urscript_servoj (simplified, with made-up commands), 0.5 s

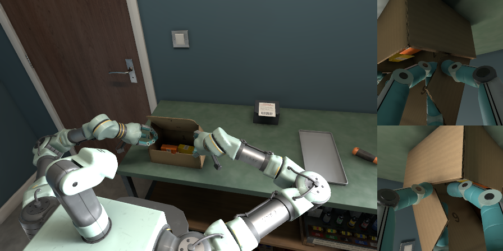R joints 88 49 -70 130 -136 82 136, 509 -105 921, 59 47 -66, -36 88 30, 24, tips 0 -20 146, 16 10 146, -17 12 146. L joints 80 46 -59 131 -142 91 130, 509 102 926, 61 -46 -65, 36 89 -30, 5, tips 0 11 146, 5 -5 146, -1 -14 145. Torso joints 175. Base. Camera -180 -327 1580, 74 28 -61, 29 -95 -9
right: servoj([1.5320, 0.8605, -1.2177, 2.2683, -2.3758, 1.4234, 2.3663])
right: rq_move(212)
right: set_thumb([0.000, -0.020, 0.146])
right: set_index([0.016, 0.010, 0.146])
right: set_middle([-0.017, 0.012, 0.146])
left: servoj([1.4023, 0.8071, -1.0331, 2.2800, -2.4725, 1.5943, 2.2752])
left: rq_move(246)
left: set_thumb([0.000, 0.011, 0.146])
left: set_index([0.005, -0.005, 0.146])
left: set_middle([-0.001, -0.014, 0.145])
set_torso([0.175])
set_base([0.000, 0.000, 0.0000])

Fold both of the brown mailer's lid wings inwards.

right: servoj([1.5294, 0.8632, -1.2158, 2.2622, -2.3693, 1.4180, 2.3607])
right: rq_move(241)
right: set_thumb([0.000, -0.012, 0.143])
right: set_index([0.008, 0.004, 0.142])
right: set_middle([-0.010, 0.005, 0.142])
left: servoj([1.3928, 0.8103, -1.0316, 2.2700, -2.4564, 1.5871, 2.2662])
left: rq_move(255)
left: set_thumb([0.000, 0.005, 0.144])
left: set_index([0.000, 0.000, 0.142])
left: set_middle([-0.001, 0.000, 0.142])
set_base([0.000, 0.000, -0.0001])
